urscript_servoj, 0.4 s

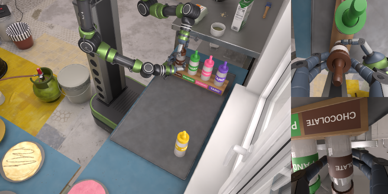R joints -21 -12 85 108 -24 149, 431 87 98, 10 97 -21, -100 10 -1, 48, tips 0 -32 145, 12 33 146, -12 33 147. L joints -10 -3 119 37 -98 122, 431 93 171, 0 1 -100, 17 -98 -1, 43, tips 0 31 145, 12 -30 146, -12 -30 146. Torso joints 694. Base. Camera 892 -894 1137, -36 49 -79, 81 59 -1
servoj([-0.3616, -0.2079, 1.4799, 1.8774, -0.4153, 2.6045]) # right
rq_move(158) # right
set_thumb([0.000, -0.032, 0.145]) # right
set_index([0.012, 0.033, 0.146]) # right
set_middle([-0.012, 0.033, 0.147]) # right
servoj([-0.1778, -0.0485, 2.0753, 0.6468, -1.7167, 2.1235]) # left
rq_move(167) # left
set_thumb([0.000, 0.031, 0.145]) # left
set_index([0.012, -0.030, 0.146]) # left
set_middle([-0.012, -0.030, 0.146]) # left
set_torso([0.694])
set_base([0.000, 0.000, 0.0000])

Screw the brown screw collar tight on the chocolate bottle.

servoj([-0.3608, -0.2095, 1.4818, 1.8735, -0.4169, 2.6086]) # right
rq_move(187) # right
set_thumb([0.000, -0.010, 0.138]) # right
set_index([0.012, 0.014, 0.142]) # right
set_middle([-0.012, 0.014, 0.142]) # right
servoj([-0.1696, -0.0386, 2.0652, 0.6822, -1.7568, 2.0622]) # left
rq_move(156) # left
set_thumb([0.000, 0.035, 0.145]) # left
set_index([0.012, -0.033, 0.146]) # left
set_middle([-0.012, -0.033, 0.146]) # left
set_base([0.000, 0.000, -0.0001])
